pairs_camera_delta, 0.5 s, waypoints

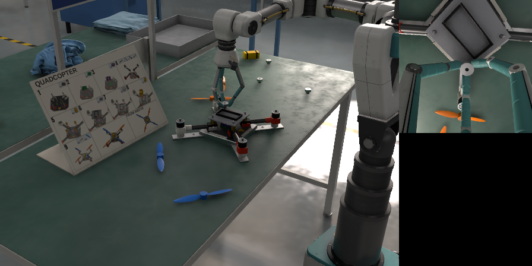R 92 -105 1686, 1 87 49, -97 -12 23, 18, tips 0 -13 199, 15 9 199, -13 9 199. Base. Camera 817, 0 -87 -49

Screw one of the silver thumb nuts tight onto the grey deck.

position x=-2 y=+1 z=-2 rotation rx=+0.2 ry=+63.6 rz=+35.3 grip=-15 thumb thumb_x=+1 thumb_y=+14 thumb_z=-5 index index_x=-24 index_y=-11 index_z=-10 middle middle_x=+20 middle_y=-10 middle_z=-8 | base forward=+0 left=+0 turn_left=+0.0
